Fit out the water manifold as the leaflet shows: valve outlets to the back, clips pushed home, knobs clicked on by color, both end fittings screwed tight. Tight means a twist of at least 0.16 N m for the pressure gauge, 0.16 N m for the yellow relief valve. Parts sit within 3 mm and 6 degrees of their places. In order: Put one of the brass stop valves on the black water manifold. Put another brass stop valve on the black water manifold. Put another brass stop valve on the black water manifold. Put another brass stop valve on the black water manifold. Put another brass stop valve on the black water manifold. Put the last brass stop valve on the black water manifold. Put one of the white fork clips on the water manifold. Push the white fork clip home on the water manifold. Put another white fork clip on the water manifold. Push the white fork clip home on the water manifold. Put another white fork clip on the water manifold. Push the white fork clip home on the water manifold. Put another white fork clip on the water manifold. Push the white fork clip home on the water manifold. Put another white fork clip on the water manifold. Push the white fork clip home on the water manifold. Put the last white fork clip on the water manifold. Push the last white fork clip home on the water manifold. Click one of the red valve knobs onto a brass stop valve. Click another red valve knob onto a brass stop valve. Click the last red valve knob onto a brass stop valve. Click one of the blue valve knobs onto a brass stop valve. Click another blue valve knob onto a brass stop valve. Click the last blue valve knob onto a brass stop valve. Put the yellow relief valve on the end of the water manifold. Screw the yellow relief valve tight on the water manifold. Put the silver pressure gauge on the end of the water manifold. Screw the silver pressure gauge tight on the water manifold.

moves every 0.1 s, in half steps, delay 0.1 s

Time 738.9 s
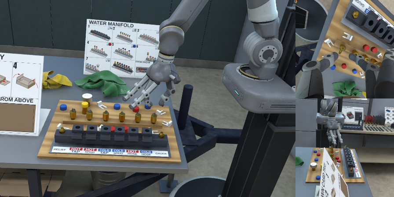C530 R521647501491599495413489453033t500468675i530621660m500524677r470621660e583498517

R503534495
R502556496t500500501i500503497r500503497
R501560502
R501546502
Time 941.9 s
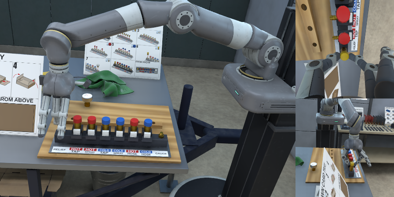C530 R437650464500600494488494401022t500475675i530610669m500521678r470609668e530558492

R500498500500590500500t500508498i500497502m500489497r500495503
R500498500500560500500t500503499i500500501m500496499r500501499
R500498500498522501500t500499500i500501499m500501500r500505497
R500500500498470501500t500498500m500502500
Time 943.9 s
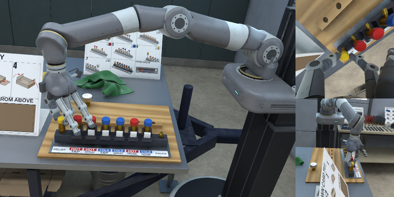C530 R437650464505600496572494431023t500475676i530622659m500521678r470622659e527565496

R500498500500596500500i500492506r500492506
R500498500500594500500i500492506r500492505
R500498500500594500500i500492505r500492505
R500498500500594500500i500492505r500492505
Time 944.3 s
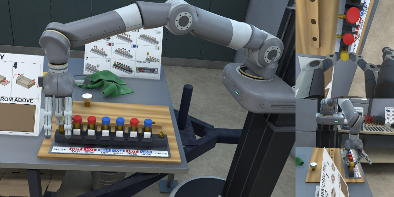C530 R437650464501600494508494400022t500476676i530613667m500521678r470612666e530559493

R500498500501594502500i500492505r500493504
R500500500501590502500t500508497i500493504m500489496
R499498498498564501500t500503499i500499500m500495499r500501500
R499498498498528501500t500499500i500505497m500501500r500504497
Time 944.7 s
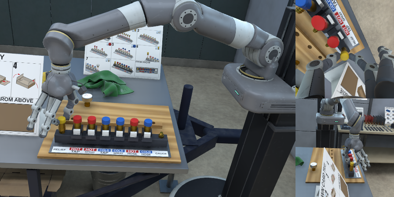C530 R437650464497600496440495420022t500475676i530603673m500521678r470603671e532555490

R500500500500476500500t500499500m500502500
R500500500500428500500t500498500i500504498m500504500
R500500500500406500500
R500500500500402500500t500499500r500501500
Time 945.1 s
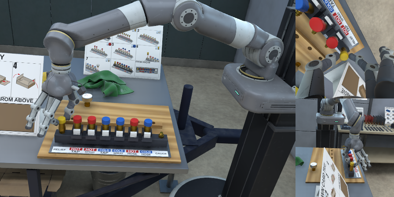C530 R437650464497600495451494413027t500473676i530608670m500523678r470607669e532555491

R500500500500404500500
R500500500500406500500i500502499r500502499
R500502503500406500500i500505497m500501500r500505498
R500502500499406498500i500506496r500507496
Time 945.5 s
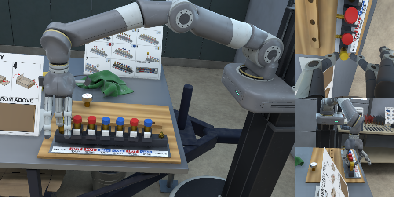C530 R437649464501600494523494403030t500472676i530608669m500525678r470608668e529559494

R502502499500408497500i500509493r500509494e490538513
R500500500502420499500t500506500i500513490m500495500r500512491e490532516
R498498501500454500500m500495500
R500500500500482500500
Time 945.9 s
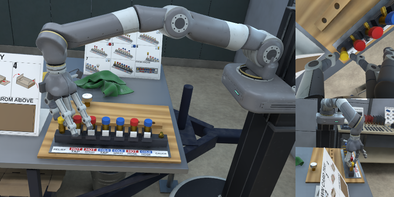C530 R437650464505600496579494440029t500473676i530618662m500525678r470619662e527566497

Rt500502499m500498499
R502500499500514500500t500505498i500498502m500492497r500498502
R502502499500554500500t500508497i500493506m500487496r500494505e508480488
R500500500500584500500t500510496m500486495r500493506e515472478
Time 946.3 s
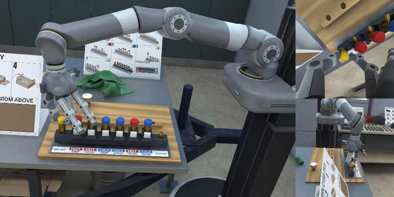C530 R437650464505600497582494443024t500475676i530624657m500522678r470624657e526566497

R500500500500594500500i500492506m500486495r500492506
R500500500500594500500t500510496i500492506r500492506
R500498500500594500500t500510497i500492506r500492506
R500498500500594500500i500492505r500492505
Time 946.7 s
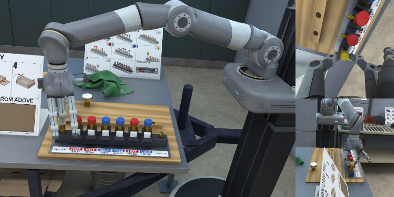C530 R437650464502600494527494404022t500476676i530615665m500521677r470615665e529561494

R500498500501594502500i500492505r500492505
R500498500501594502500i500492505r500492505
R500498500498592501500i500492505r500492505
R499498498498564501500
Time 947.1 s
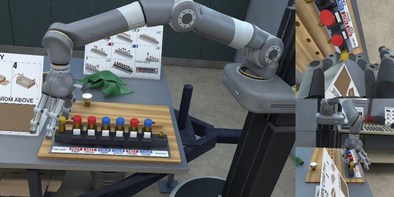C530 R437650464498600495456495410022t500475676i530605671m500521677r470606671e531556491

R499498498500526500500
hold
hold
R500500500500500500500
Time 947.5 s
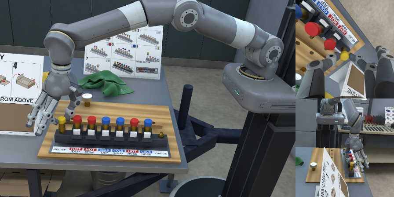C530 R437650464496600496432494427022t500475676i530600675m500521677r470600675e532555489

hold
hold
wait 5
R499500498500504500500t500509497i500499500m500489497
R500500497500500500500t500504499m500495499
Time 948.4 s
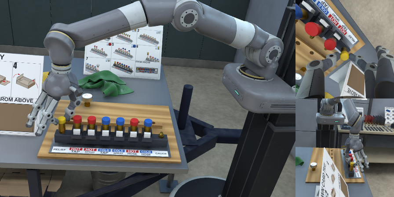C530 R437650464496600496432494427022t500475676i530600675m500521677r470600675e532555489

R500500497500464500500t500499500i500501500m500501500
R500500497500424500500t500498500i500501500m500502500
R499500498500408500500t500497500m500503500
R497500500498406501500
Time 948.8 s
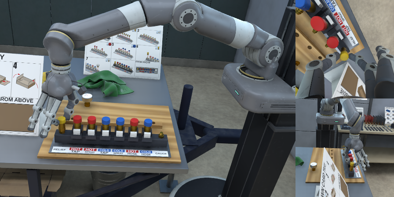C530 R437650464498600495454495411025t500473676i530600675m500522678r470600675e532556491

R500500500499406498500
R501500502500406500500
R500502500500406500500
R500500500500404500500i500506496m500501500r500506497e486532511
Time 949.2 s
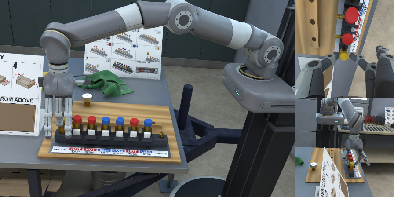C530 R437650464502600494525494403030t500471676i530600675m500524678r470600675e529560494

R500502500500404500500i500513492m500502500r500514491e482536522
R498500501500424500500t500506499i500524483m500496500r500524483
R500500503500460500500i500520485e493516508
R503500498500484500500t500506500
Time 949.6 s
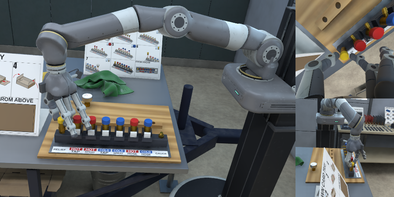C530 R437650464505600496580494440029t500472676i530613667m500524678r470613667e526566498

Rt500501500m500499500
R500500500500524500500t500504499i500501499m500495498r500501499
R502500499502564499500t500507497i500498502m500489496r500497502e509484483
R501500502502590499500t500510496i500494505m500485494r500493506e515474468
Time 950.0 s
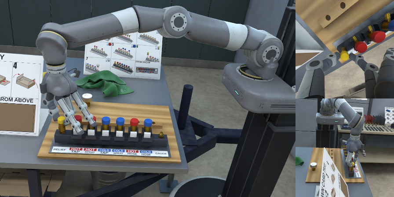C530 R437650464505600496580494440024t500475676i530622660m500522678r470622659e526566498

R500500500500596500500i500492507m500486495r500492506
R500498500498596501500t500510497i500491506r500494505
R501498502498596501500i500493505r500495504e514466486
R502498499500594500500i500493505r500494504
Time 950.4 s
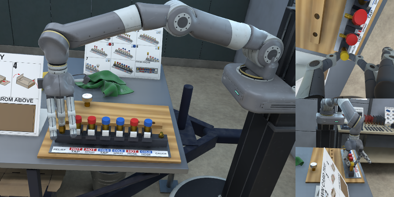C530 R437650464502600494522494403022t500475676i530613667m500521677r470613667e529561494

R502498499500594500500i500492505r500496502
R502498499500594500500i500496503
R502498499500588500500t500507498i500501500m500490497
R500498497500558500500t500502499m500496499r500504497
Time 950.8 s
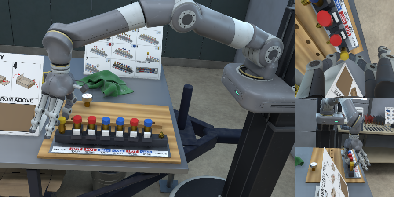C530 R437650464498600495452494413022t500475676i530605672m500521677r470603673e532556490

R500498497500518500500t500499500i500502498m500501500r500505497
R500500497500464500500t500498500i500502499m500502500
R500500497498422501500t500498500m500503500
R500498500498406501500t500498500
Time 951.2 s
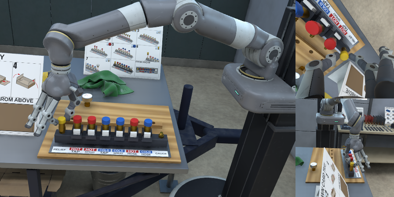C530 R437650464497600495440495420025t500473676i530608670m500522678r470604673e532556489

R498498501500404500500
R500502500500404500500
R500502500500406500500
R498500501500406500500
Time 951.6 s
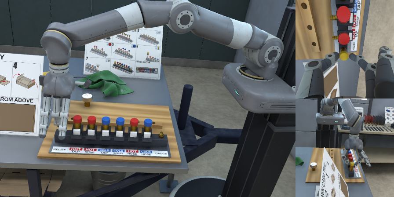C530 R437650463501600494509494401030t500471676i530609670m500524678r470606672e530559493

R498500501500406500500
R502502499500408500500t500501500i500506495m500501500r500508494e487528518
R502500499500426500500t500506500i500516487m500496501r500519485
R498498504500460500500
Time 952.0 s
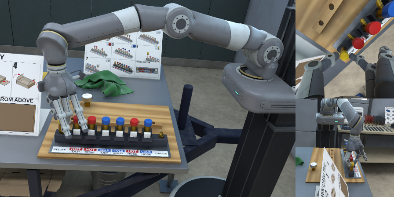C530 R437650463505600496573494432030t500471676i530609670m500524678r470607671e527565496

R500500500500486500500t500506500m500495500e494510505
Rt500501500m500497499
R500502500500522500500t500505498i500503497m500492497r500502498
R502502499500560500500t500508497i500498501m500487495r500497502e509478480
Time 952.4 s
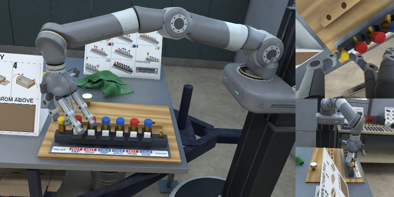C530 R437650464505600496584494446024t500475677i530621660m500522679r470622659e526567497

R502500499500586500500t500510496i500494505m500484494r500493506
R500500500500598500500i500493505r500492506e513470482
R500500500500596500500t500511496i500495504r500494504
R500498500500594500500i500496503r500495503
